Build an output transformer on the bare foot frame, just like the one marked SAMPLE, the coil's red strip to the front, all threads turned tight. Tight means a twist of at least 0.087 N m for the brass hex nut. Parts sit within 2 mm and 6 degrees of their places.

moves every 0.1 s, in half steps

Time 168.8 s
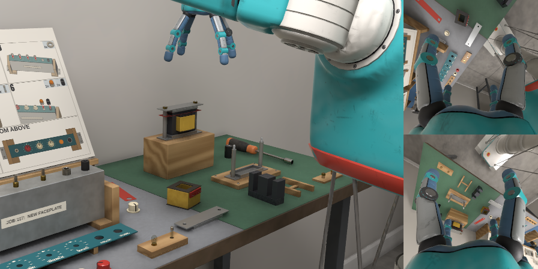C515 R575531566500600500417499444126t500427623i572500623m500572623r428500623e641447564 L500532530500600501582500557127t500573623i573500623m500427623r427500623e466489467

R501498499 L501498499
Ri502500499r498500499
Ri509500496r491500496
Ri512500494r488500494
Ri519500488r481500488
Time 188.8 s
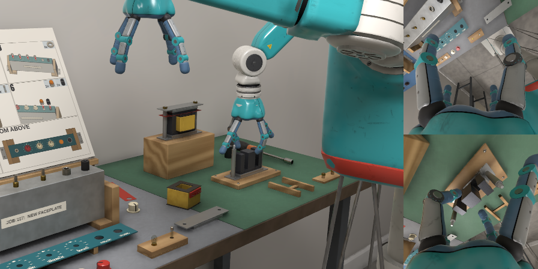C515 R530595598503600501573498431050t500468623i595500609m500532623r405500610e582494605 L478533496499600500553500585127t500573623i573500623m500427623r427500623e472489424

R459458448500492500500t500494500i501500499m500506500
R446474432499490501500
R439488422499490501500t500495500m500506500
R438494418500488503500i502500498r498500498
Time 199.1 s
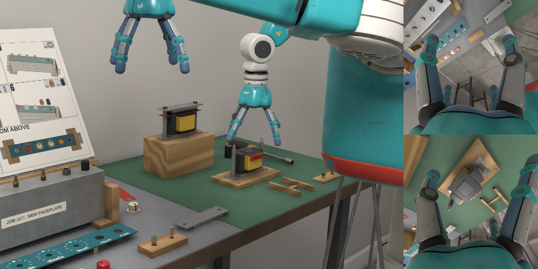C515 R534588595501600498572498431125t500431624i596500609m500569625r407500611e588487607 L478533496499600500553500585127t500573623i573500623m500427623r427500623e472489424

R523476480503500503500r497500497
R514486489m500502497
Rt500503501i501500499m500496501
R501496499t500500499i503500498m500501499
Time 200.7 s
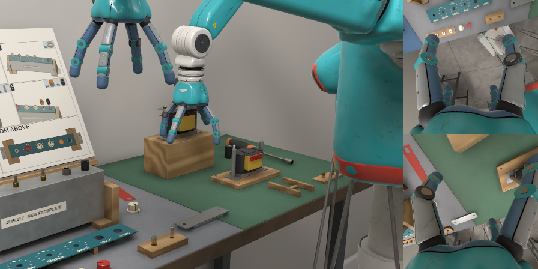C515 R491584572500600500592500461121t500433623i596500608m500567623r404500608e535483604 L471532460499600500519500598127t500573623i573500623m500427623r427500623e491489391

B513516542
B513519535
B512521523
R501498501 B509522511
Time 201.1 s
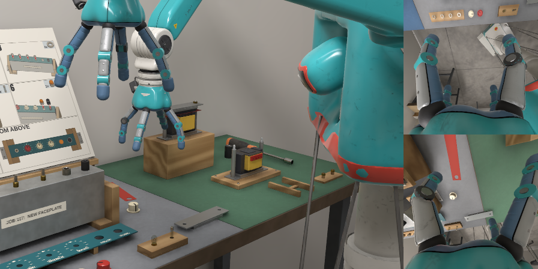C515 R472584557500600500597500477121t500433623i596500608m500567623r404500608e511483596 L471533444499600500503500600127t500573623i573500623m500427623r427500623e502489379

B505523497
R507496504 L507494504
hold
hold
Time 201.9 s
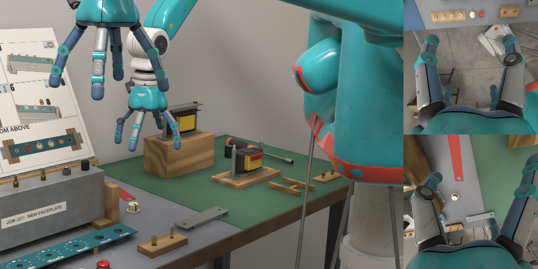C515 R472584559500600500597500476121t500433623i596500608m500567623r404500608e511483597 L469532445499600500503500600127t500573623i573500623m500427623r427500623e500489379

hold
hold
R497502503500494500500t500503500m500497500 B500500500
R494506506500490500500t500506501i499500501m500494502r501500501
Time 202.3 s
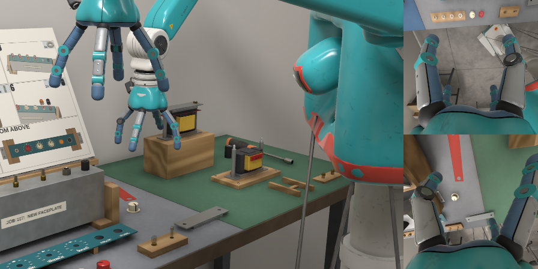C515 R472585559500600500597500478120t500433623i596500608m500566623r404500608e511484597 L469533445499600500503500600127t500573623i573500623m500427623r427500623e500489379

R493506504500488500500t500504500i500500501m500497500r499500500
R490508507500486500500t500502501m500496501r500500501
R490510507500484500500t500507501i497500503m500488501r503500503
R489512508500484500500t500504499i499500500m500497499r501500500
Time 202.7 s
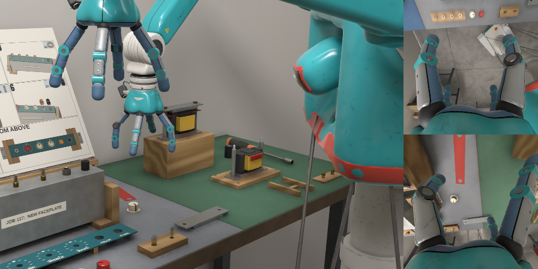C515 R470587560500600500599499486111t500438624i596500609m500562624r404500609e510486597 L469532445499600500503500600127t500573623i573500623m500427623r427500623e500489379

R489512508500482500500t500502499i501500499m500499499
R486512508500480503500t500504499m500499499
R486514508500480503500t500502500m500497499
R486514508500480500500t500506500
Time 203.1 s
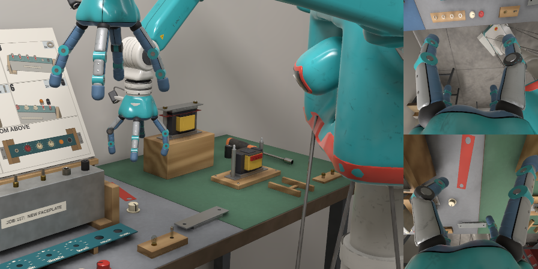C515 R466591562500600500600500503098t500444623i594500610m500556623r407500612e509490597 L469532445499600500503500600127t500573623i573500623m500427623r427500623e500489379

R487514510500480500500t500503500m500496500
R487514507500480500500t500507500m500495500
R486514508500480500500t500507500m500495500
R487514510500480500500t500505500m500495500
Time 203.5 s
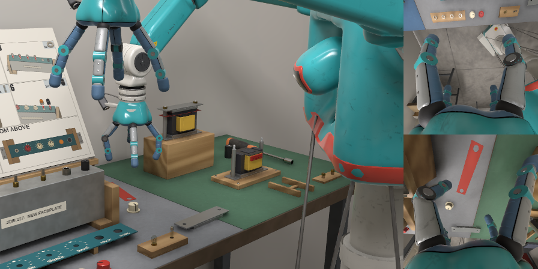C515 R463594564500600500598500518086t500451623i594500610m500551623r408500612e507494596 L469532445499600500503500600127t500573623i573500623m500427623r427500623e500489379

R487514510500480500500t500505500m500495500
R486514508501480501500m500495500
R486516508501480501500t500506498m500495500
R487516510500482500500t500504498m500495499
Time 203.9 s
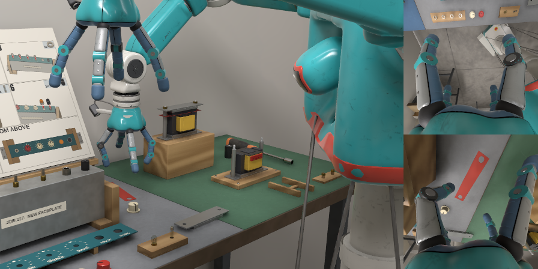C515 R459598566500600500594500533075t500457623i594500610m500545623r408500612e506499596 L469532445499600500503500600127t500573623i573500623m500427623r427500623e500489379

R489514508500482500500t500504497m500495498
R490514507500482500500t500505495m500495496
R491512506500484500500t500505495m500495495
R491512506499488501500t500505495m500495495
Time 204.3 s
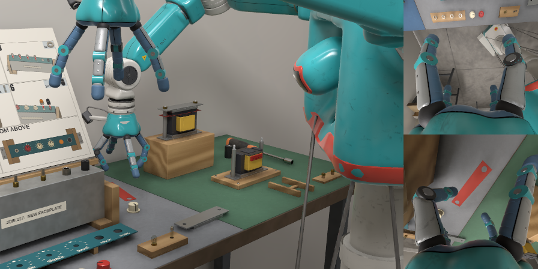C515 R457602568501600500589499545062t500463618i595500610m500539619r408500612e506503595 L469532445499600500503500600127t500573623i573500623m500427623r427500623e500489379

R491510506499488501500t500503496m500495495
R493510504500490500500t500502498m500495495
R494508503501492501500t500501499m500496495
R496508504501492501500t500505497m500496496
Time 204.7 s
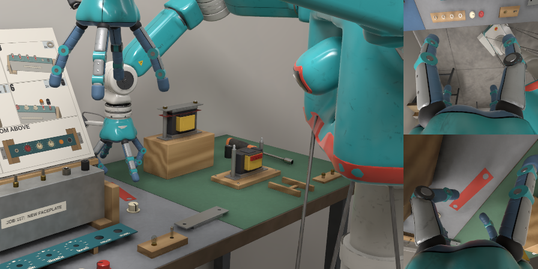C515 R455605568500600500586500551053t500466614i595500610m500533614r408500612e505506594 L469532445499600500503500600127t500573623i573500623m500427623r427500623e500489379

R497506506500494500500t500507497m500495498
R499506501500496500500m500495500
R500504500500496500500t500501499m500495500
R500502500
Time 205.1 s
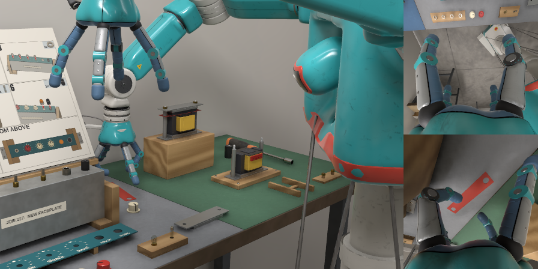C515 R454607569500600500583500555041t500473611i595500610m500527611r408500612e505508594 L469532445499600500503500600127t500573623i573500623m500427623r427500623e500489379

Rt500501500
hold
Rt500503500m500498499
Rt500504499i499500500m500494498r498500498
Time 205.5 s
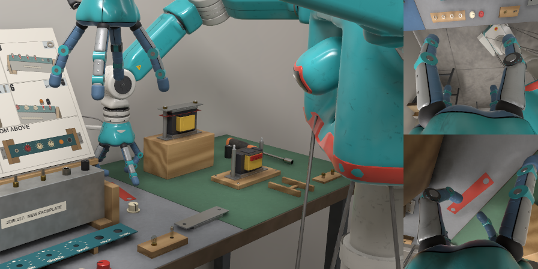C515 R454607569500600500583500556038t500474611i595500610m500525611r408500612e505509594 L469532445499600500503500600127t500573623i573500623m500427623r427500623e500489379

Rt500502500i502500498m500499500r497500497
Ri503500497m500501501r495500495
Ri502500498m500503501
Ri502500498r494500495
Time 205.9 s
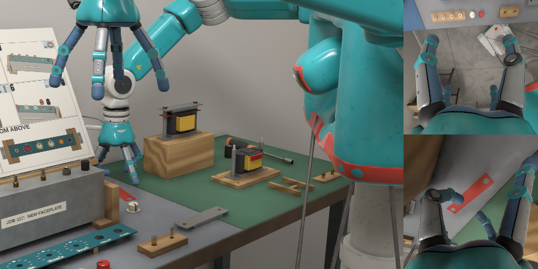C515 R454607569500600500583500556035t500476611i593500611m500524611r407500612e505509594 L469532445499600500503500600127t500573623i573500623m500427623r427500623e500489379

R503500500r497500497
R501514499i502500498r497500497
R503528497
R504534496i502500498r498500498
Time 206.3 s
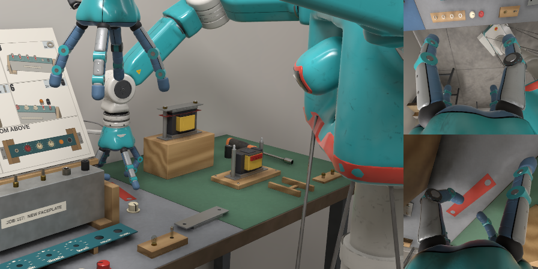C515 R454611569500600500583500556036t500476611i592500613m500525611r406500611e504511593 L469532445499600500503500600127t500573623i573500623m500427623r427500623e500489379

R503532497i502500498
R503526497r498500498
R501518499500502503500
R503510500r498500498
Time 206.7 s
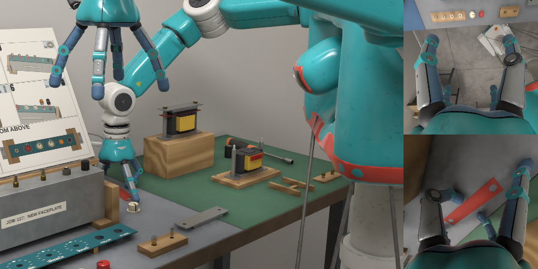C515 R454617568500600500583500555036t500476611i590500614m500525611r407500611e504516591 L469532445499600500503500600127t500573623i573500623m500427623r427500623e500489379

R503502500500500500500i505500496r498500498
Rr497500497
Rt500504500i506500495m500496500r496500497
Rt500505500i503500497m500495500
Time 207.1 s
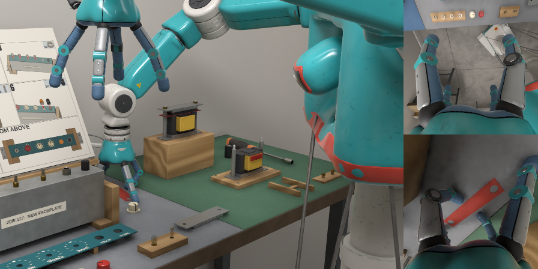C515 R454617568500600500583500555034t500477611i595500610m500524611r407500611e504516591 L469532445499600500503500600127t500573623i573500623m500427623r427500623e500489379

hold
Rt500503500m500496500
Rt500503501m500496501
Rm500496501
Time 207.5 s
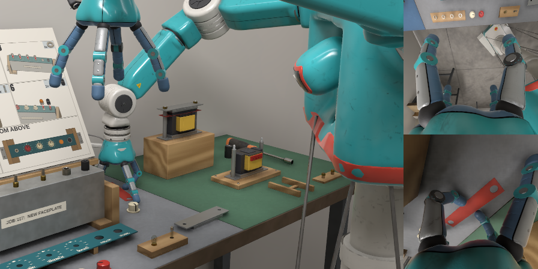C515 R454617568500600500583500555024t500482611i596500609m500519611r404500608e504516591 L469532445499600500503500600127t500573623i573500623m500427623r427500623e500489379

Rt500503501m500496501
Rt500500499m500498499r501500501
Rt500502497i496500503m500494496r504500503
Ri495500504r505500504
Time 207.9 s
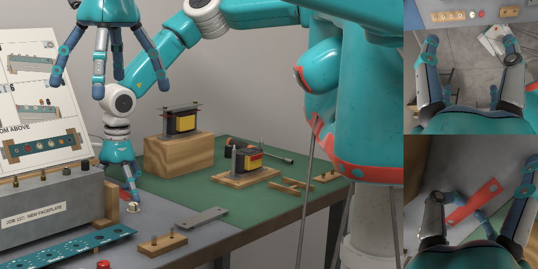C515 R454617568500600500583500555023t500482611i595500609m500518611r405500609e504516591 L469532445499600500503500600127t500573623i573500623m500427623r427500623e500489379

Rt500504498i495500504m500494497r505500504
Ri495500504r505500504
Ri495500504r505500504
hold
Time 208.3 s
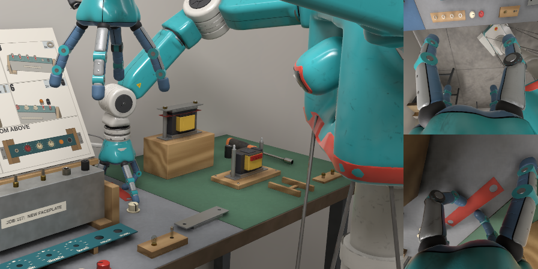C515 R454617568500600500583500555023t500482611i591500613m500518611r408500612e504516591 L469532445499600500503500600127t500573623i573500623m500427623r427500623e500489379

Ri494500504r505500504
R501498501
R501490501
R503478500
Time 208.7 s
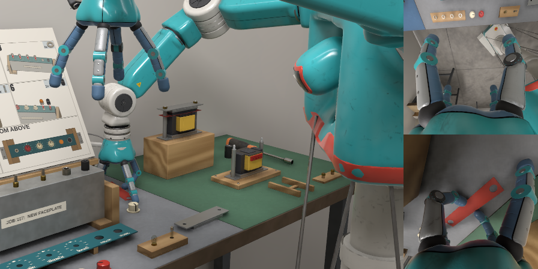C515 R454617568500600500583500555023t500482611i589500614m500518611r409500613e504516591 L469532445499600500503500600127t500573623i573500623m500427623r427500623e500489379

R503460500i494500504r505500503
R501442501
R500424500i495500503r504500502
R500412500i496500502r505500503e508436514 Le500500500
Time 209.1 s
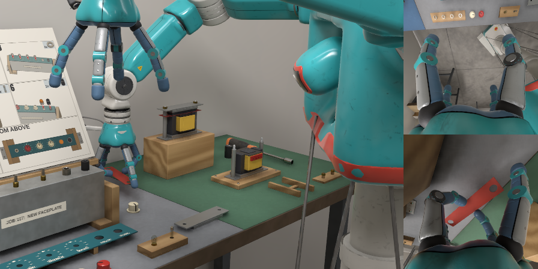C515 R454605568500600500583500555023t500482611i582500618m500518611r415500617e505507594 L469532445499600500503500600127t500573623i573500623m500427623r427500623e500489379

R500406500
R503406500i498500501r504500502
R508406503500504500500
R516406504500508500500
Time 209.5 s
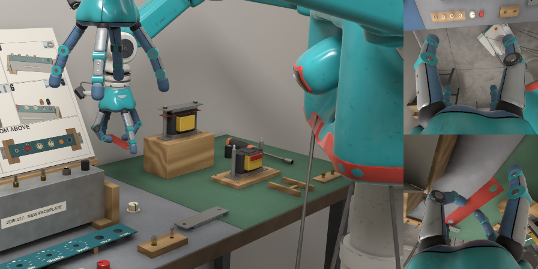C515 R454585569499600500584501554023t500482611i579500620m500518611r420500620e509493598 L469532445499600500503500600127t500573623i573500623m500427623r427500623e500489379

R531412509500514500500
R549420516500522500500
R569436524499532499500
R586456530499540499500e566454544
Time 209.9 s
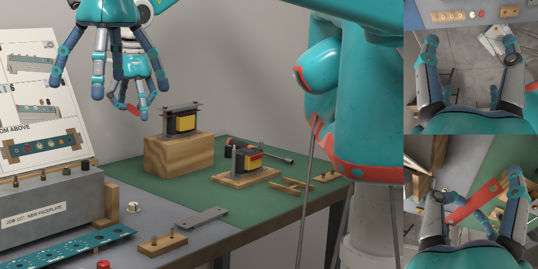C515 R464568572499600500592501540023t500482611i579500620m500518611r421500620e519481606 L469532445499600500503500600127t500573623i573500623m500427623r427500623e500489379

R596476534501544499500
R600490533501546499500
R603500533499548499500
R603506536499548499500e589514555
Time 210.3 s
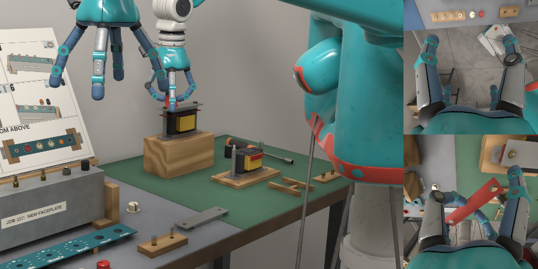C515 R483566578499600500599501510023t500482611i579500620m500518611r421500620e537476617 L469532445499600500503500600127t500573623i573500623m500427623r427500623e500489379

R603508536500548500500e593524551
R602510534500548500500e602528546
R602510534500548500500
R599512534501548499500
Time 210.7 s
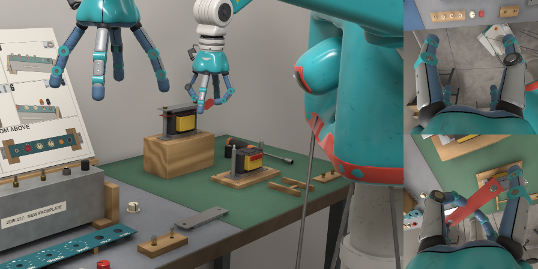C515 R506568586499600500597501474023t500482611i579500620m500518611r421500620e559482627 L469533445499600500503500600127t500573623i573500623m500427623r427500623e500489379

R593518531500544500500
R588526529500540500500
R578538524499536499500
R566548521499530499500
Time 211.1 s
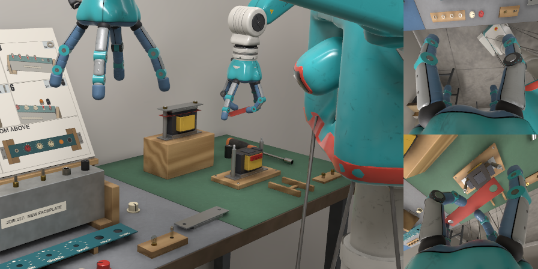C515 R527575594499600500581500441023t500482611i579500620m500518611r421500620e581487629 L470532445499600500503500600127t500573623i573500623m500427623r427500623e500489379

R548556517501522499500
R534558511501516499500e479494501
R520554506500508500500e462496504
R510544501
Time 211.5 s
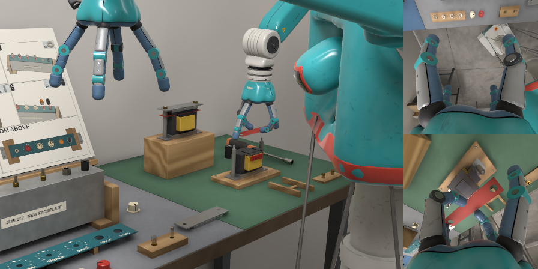C515 R535588597500600500573500431023t500482611i579500620m500518611r421500620e579487630 L469532445499600500503500600127t500573623i573500623m500427623r427500623e500489379

R503524500
R501506501500502500500
hold
R501496499500500500500
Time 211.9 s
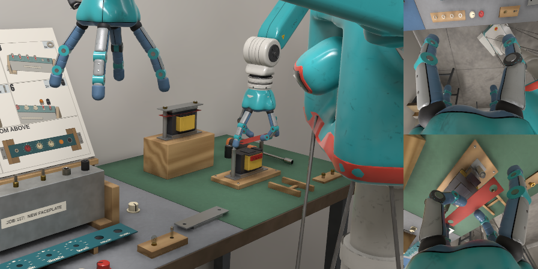C515 R536591597500600500572500431023t500482611i579500620m500518611r421500620e576487630 L469532445499600500503500600127t500573623i573500623m500427623r427500623e500489379

hold
hold
hold
R489498511
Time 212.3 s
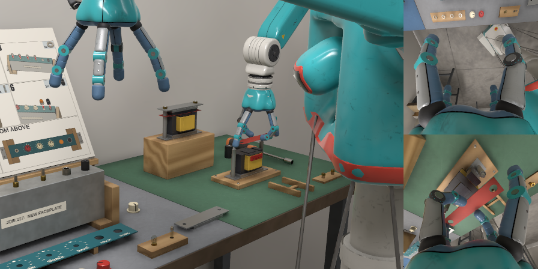C515 R536591597500600500572500431023t500482611i579500620m500518611r421500620e576487630 L469532445499600500503500600127t500573623i573500623m500427623r427500623e500489379

R479500521
R482510518
R491518508
R500520503499500501500
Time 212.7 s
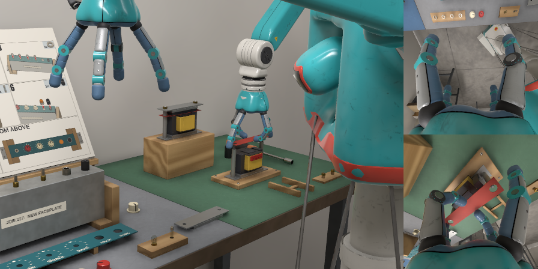C515 R532594600500600500572500431023t500482611i579500620m500518611r421500620e572488630 L469532445499600500503500600127t500573623i573500623m500427623r427500623e500489379

R501518501
R501518501500500500500
R501516499
R501514499
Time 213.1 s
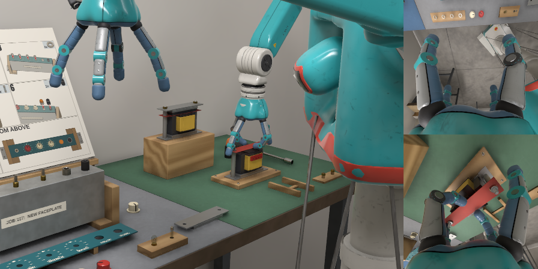C515 R532598600500600500572500431023t500482611i579500620m500518611r421500620e568489631 L469532445499600500503500600127t500573623i573500623m500427623r427500623e500489379

R501514499e489510503
Re496510501
hold
hold
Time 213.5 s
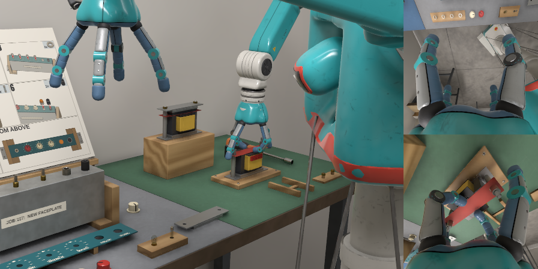C515 R532600600500600500572500431023t500482611i579500620m500518611r420500620e567491631 L469532445499600500503500600127t500573623i573500623m500427623r427500623e500489379

hold
hold
Rt500502499m500497498
Rt500501500m500499500
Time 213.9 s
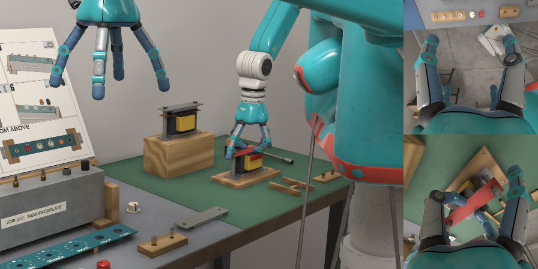C515 R532600600500600500572500431023t500482611i579500620m500518611r420500620e567491631 L469532445499600500503500600127t500573623i573500623m500427623r427500623e500489379

Rt500498500m500502500
Rt500497500m500503500
R501500501t500495500m500505500
Rt500493501i505500497m500507500r495500497
